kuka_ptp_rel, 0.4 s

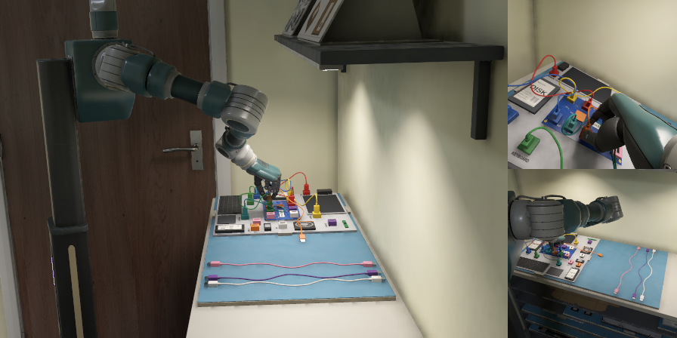R joints 70 39 -111 111 16 -70 124, 506 -66 71, 12 20 -97, 94 -34 5, 4, tips 15 34 124, 16 59 125, 7 45 62, -11 43 56, -22 41 51. Torso joints 855. Camera -222 -1780 593, 36 91 -23, 93 -37 -3

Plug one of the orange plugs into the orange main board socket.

PTP_REL {A1 1.17, A2 -1.89, A3 -0.82, A4 -0.92, A5 2.99, A6 -2.74, A7 -3.95}
GRIP(0.0)
